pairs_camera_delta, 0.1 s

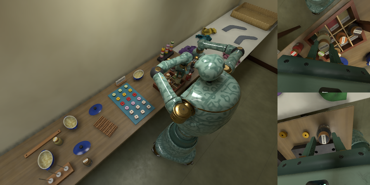R 582 -326 1492, -2 57 82, 69 60 -40, 48. L 355 -142 1258, -2 58 81, -99 -10 5, 32. Base. Camera 1958, 2 -58 -82

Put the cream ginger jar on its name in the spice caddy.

R: position x=+0 y=+0 z=+0 | L: position x=-1 y=+18 z=+24 rotation rx=+0.0 ry=+0.4 rz=+0.4 grip=-32
